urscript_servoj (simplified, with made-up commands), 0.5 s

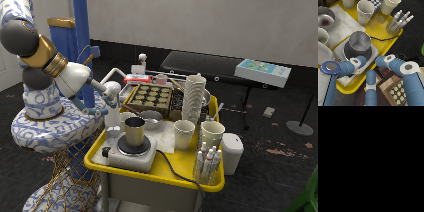R joints -29 10 13 101 46 65 4, 291 421 1125, -33 62 -71, 93 36 -12, 18, tips 0 -17 147, 15 9 147, -14 9 146. Torso joints 500. Camera 785 667 1425, -86 -18 -48, -24 97 6
servoj([-0.4981, 0.1817, 0.2287, 1.7627, 0.8102, 1.1393, 0.0644])
rq_move(222)
set_thumb([0.000, -0.017, 0.147])
set_index([0.015, 0.009, 0.147])
set_middle([-0.014, 0.009, 0.146])
set_torso([0.500])

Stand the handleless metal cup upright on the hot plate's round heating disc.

halt
